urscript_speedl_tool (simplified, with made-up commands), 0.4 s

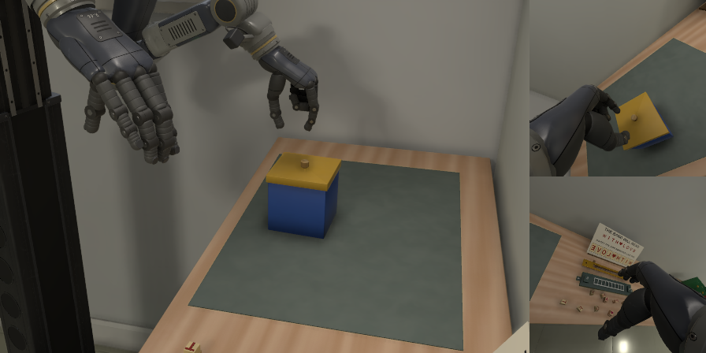R -151 268 670, 0 100 0, 82 0 -57, 96, tips 15 -12 123, 21 106 124, 4 106 125, -13 107 122, -28 104 102. L 55 425 1123, 1 100 -2, -97 1 25, 22, tips 15 -21 125, 15 -73 126, 6 -43 74, -10 -41 65, -22 -39 59. Base. Camera 625, 0 43 90, 100 0 0

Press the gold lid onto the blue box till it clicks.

right: speedl(in_tool([0.000, -0.001, 0.000, 0.00, 0.00, 0.00]), a=5)
right: rq_move(0)
right: set_thumb([0.000, 0.000, 0.000])
right: set_index([0.000, 0.000, 0.000])
right: set_middle([0.000, 0.000, 0.000])
right: set_ring([0.000, 0.000, 0.000])
right: set_little([0.000, 0.000, 0.000])
left: speedl(in_tool([-0.003, 0.025, -0.031, 0.00, 0.00, 0.00]), a=5)
left: rq_move(197)
left: set_thumb([0.000, 0.000, 0.000])
left: set_index([0.000, 0.000, 0.000])
left: set_middle([0.000, 0.000, 0.000])
left: set_ring([0.000, 0.001, 0.002])
left: set_little([0.000, 0.000, 0.000])
set_base([0.000, 0.000, 0.000])
